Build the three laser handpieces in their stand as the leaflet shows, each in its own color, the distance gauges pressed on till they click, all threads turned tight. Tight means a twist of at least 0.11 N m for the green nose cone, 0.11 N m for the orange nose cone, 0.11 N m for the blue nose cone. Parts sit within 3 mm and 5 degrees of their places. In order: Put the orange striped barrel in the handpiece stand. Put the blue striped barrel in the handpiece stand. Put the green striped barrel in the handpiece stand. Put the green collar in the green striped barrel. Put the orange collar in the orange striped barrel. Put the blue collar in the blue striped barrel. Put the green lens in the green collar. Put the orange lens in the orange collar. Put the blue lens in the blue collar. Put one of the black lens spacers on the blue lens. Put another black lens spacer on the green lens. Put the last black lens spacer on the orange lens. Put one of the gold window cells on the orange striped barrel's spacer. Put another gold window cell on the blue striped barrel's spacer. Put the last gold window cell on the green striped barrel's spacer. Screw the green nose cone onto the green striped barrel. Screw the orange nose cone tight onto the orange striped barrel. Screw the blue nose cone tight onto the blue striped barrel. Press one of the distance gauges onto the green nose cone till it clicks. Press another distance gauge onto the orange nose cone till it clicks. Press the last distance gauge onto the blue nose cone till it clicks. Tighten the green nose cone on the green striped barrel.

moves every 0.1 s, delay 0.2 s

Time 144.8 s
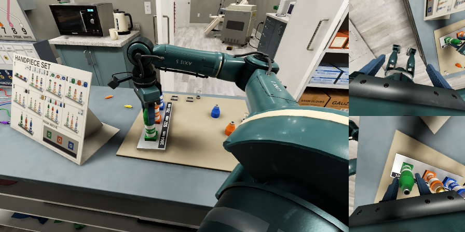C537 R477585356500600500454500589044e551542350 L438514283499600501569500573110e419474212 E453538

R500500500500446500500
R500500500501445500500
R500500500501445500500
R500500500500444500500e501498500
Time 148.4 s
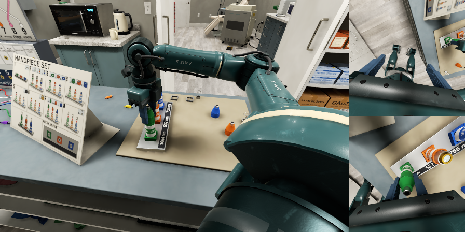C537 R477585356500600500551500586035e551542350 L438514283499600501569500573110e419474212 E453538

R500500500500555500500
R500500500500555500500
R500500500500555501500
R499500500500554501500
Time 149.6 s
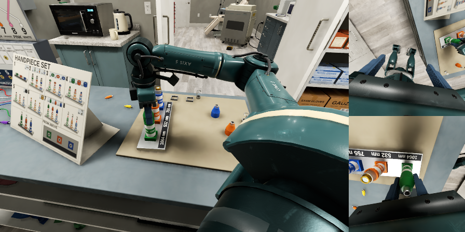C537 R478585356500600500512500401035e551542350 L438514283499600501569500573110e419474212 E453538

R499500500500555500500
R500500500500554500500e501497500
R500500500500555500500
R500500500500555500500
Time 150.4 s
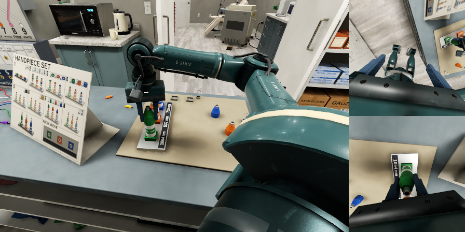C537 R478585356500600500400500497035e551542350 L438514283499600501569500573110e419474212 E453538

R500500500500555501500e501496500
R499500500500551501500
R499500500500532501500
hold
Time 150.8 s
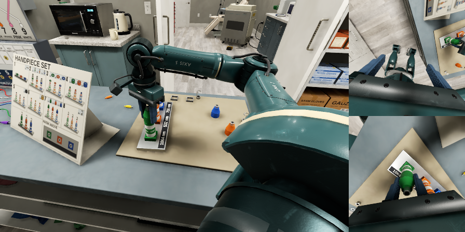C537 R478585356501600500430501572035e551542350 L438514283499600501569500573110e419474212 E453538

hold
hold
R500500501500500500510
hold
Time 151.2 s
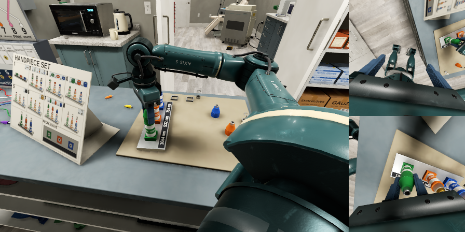C537 R477585356500600500453500588035e551542350 L438514283499600501569500573110e419474212 E453538

hold
hold
R500500500500488500500
R500500500500466500500
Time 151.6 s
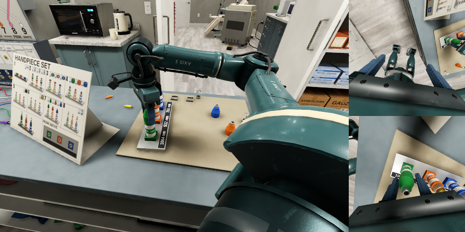C537 R477585356500600500453500588045e551542350 L438514283499600501569500573110e420474212 E453538

R500500500500450500500
R500500500500445500500
R500500500500445500500
R500500500500446501500
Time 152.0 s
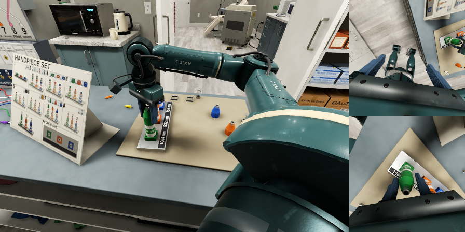C537 R477585356500600500420501560045e551542350 L438514283499600501569500573110e419474212 E453538

R500500500501445501500
R500500500501446500500e501497500
R500500500500445500500
R500500500500445500500
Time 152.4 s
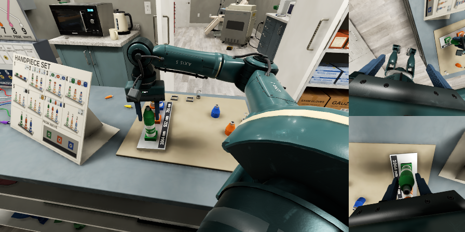C537 R477585356500600500402500481045e551543350 L438514283499600501569500573110e419474212 E453538

R500501500500446500500
R500500500500445500500
R500499500500445500500
R500500500501445500500
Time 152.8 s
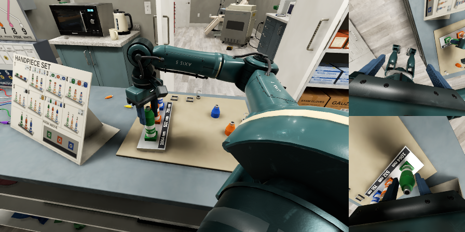C537 R477585356500600500448500415045e551543350 L438514283499600501569500573110e419474212 E453538

R500500500501445500500
R500500500500445500500e502497500
R500500500500445500500
R500500500500445500500
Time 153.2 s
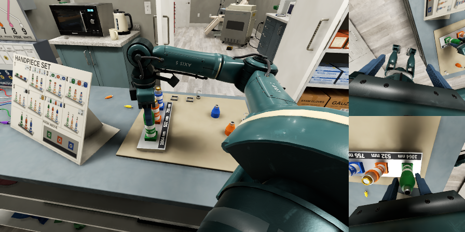C537 R477585356500600500517500401045e551543350 L438514283499600501569500573110e419474212 E453538

R500500499500445500500
R500500500500445500500
R500500500500445500500
R500500500500446500500
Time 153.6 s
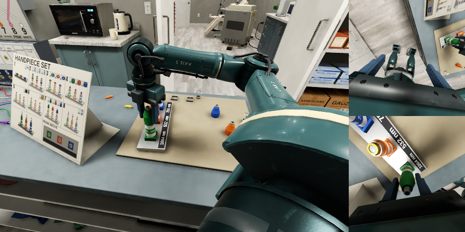C537 R477585356500600500589500455045e551542350 L438514283499600501569500573110e419474212 E453538

R500500500500445500500e501498500
R500500500501445500500
R500500500501450500500
R500500500500459500500
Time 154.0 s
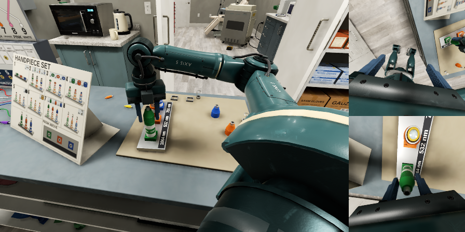C537 R477585356500600500593500536045e551543350 L438514283499600501569500573110e419474212 E453538

R500500500500472500500
R500500500500488500500
hold
R500500500500500500500
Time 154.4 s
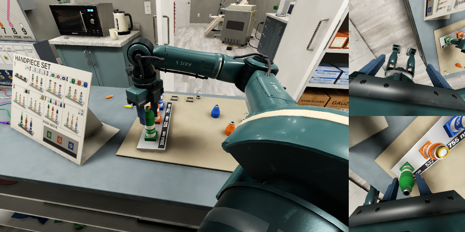C537 R477585356500600500556500583045e551543350 L438514283499600501569500573110e419474212 E453538

R500500500500500500480
hold
hold
hold
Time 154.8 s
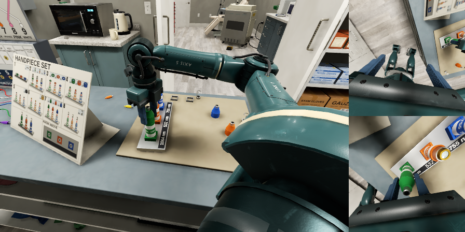C537 R477585356500600500554500584036e551543350 L438514283499600501569500573110e419474212 E453538

R500500500500512500500
R500500500500535500500
R500500500500550500500
R500500500499555500500e501498500
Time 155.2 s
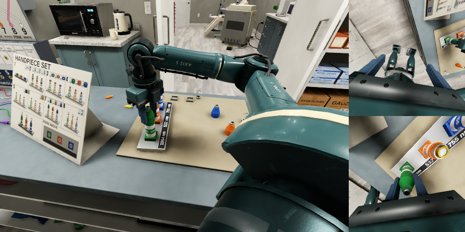C537 R477585356500600500565500576034e551543350 L438514283499600501569500573110e419474212 E453538

R500500500499554500500
R500500500500555500500
R499500500500555500500
R499500500500554501500
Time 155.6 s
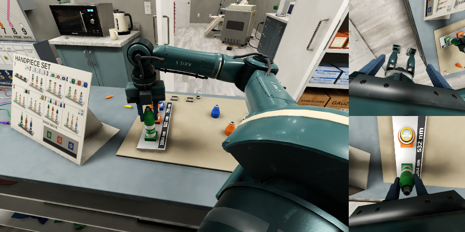C537 R478585356500600500600500504034e551543350 L438514283499600501569500573110e419474212 E453538

R499500500500555501500e501498500
R499500500500555501500
R499500500500556501500
R499500500500555501500
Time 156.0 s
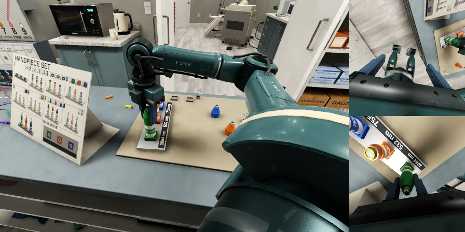C537 R478585356501600500571499429034e551542350 L438514283499600501569500573110e419474212 E453538

R499500500500554501500
R499500500500556501500
R499500500500556501500e501497500
R500500500500554500500
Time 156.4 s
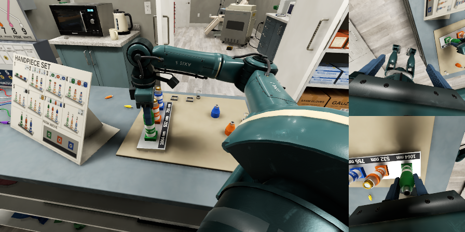C537 R478585356501600500506500400034e551543350 L438514283499600501569500573110e419474212 E453538

R500500500500554500500
R500500500500555500500
R500500500500555500500
R500500500500554500500
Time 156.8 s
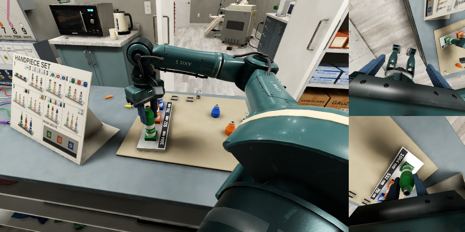C537 R478585356500600500423500437034e551542350 L438514283499600501569500573110e419474212 E453538

R500500500500554500500
R500500500500555500500e501497500
R499500500500555500500
R499500500500556500500
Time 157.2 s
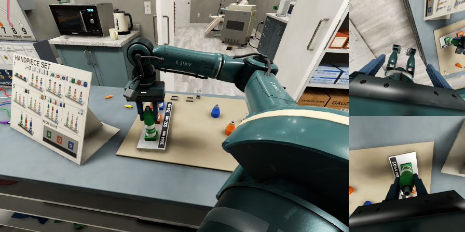C537 R478585356500600500401500514034e551543350 L438514283499600501569500573110e419474212 E453538

R500500501500543501500
R500500501500521501500
hold
hold
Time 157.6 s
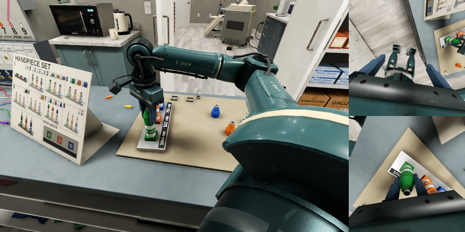C537 R478585356500600500432500573034e551542350 L438514283499600501569500573110e419474212 E453538

R499500500500501500511
hold
R500500500
hold
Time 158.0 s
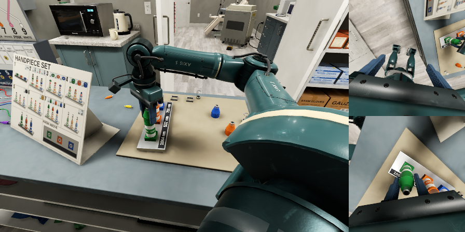C537 R477585356501600500434501575042e551543350 L438514283499600501569500573110e419474212 E453538

R500499500
R500493500
R500484500500498500500
R501471499500496500500
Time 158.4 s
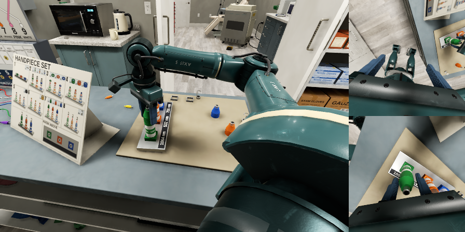C537 R477585356500600500434501575045e551542350 L438514283499600501569500573110e419474212 E453538

R504461500500494500500
R514462501500489500500
R525471503500484500500
R536489505500482500500
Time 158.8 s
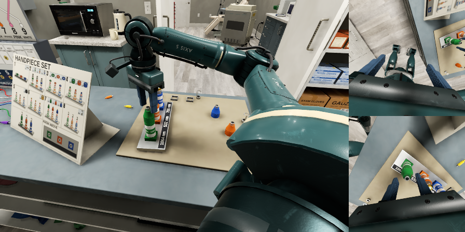C537 R479571356500600500429500570045e550539350 L438514283499600501569500573110e419474212 E453538

R542506506500482500500
R544514506500481500500
R544516506500481500503
R545516506500482500500
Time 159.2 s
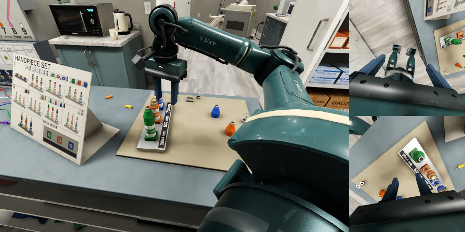C537 R495568358500600500412500548045e562538346 L438514283499600501569500573110e419474212 E453538

R545515506500482499500
R545515506500482499500
R544515506501481500500
R544515506501481500500e531499471
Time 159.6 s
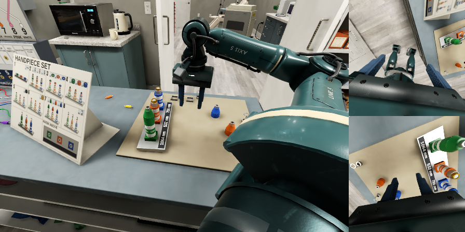C537 R514575360500600500402500522048e580539336 L438514283499600501569500573110e419474212 E453538

R544515506500482500500
R544515506500482500500
R544515506500482499500
R542516505500482499500
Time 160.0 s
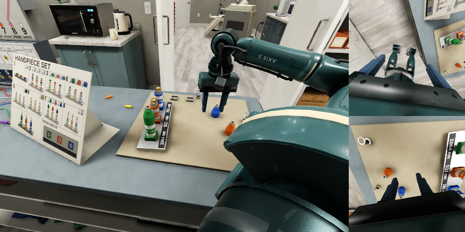C537 R531581363500600500400500498048e594538323 L438514283499600501569500573110e419474212 E453538

R539518505500483500500
R527517504501488500500e509502484
R514514502501494500500
R504508501500498500500
